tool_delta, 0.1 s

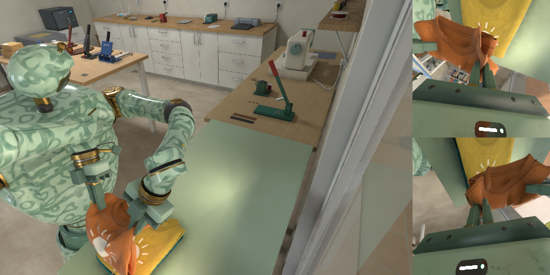R -314 516 407, 15 88 -45, 87 -34 -37, 7. L -195 513 332, -47 87 -10, 74 33 -58, 8. Base. Camera 1492, -2 59 81, 100 4 0

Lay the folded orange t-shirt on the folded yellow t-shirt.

R496502513500500500501 L496510509500500500499 B500500500
